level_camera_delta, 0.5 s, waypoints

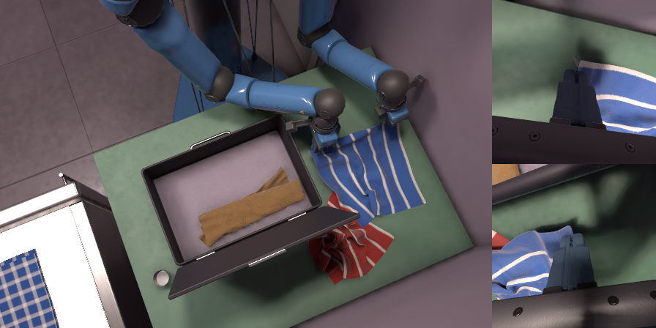R 207 1278 345, 0 97 -23, -29 22 93, 1. L 427 1279 431, 27 96 -7, 38 -17 -91, 3. Base. Camera 1339, 0 97 22, 100 0 0

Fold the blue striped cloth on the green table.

R500450500500501501499 L500450500501499501497 B501500500
